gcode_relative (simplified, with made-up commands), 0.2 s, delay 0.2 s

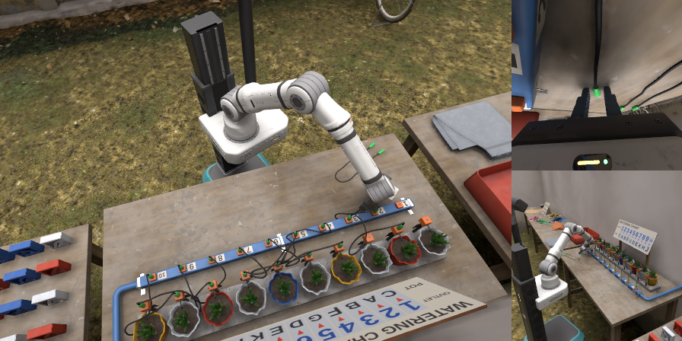R 626 279 17, -19 59 -78, -95 -30 0, 24. Base. Camera 802 -364 969, -45 26 -85, 56 83 -5

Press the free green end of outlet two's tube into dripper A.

G91 G1 X0.0 Y0.0 Z0.0 A0.0 B0.0 C0.0 S0.0
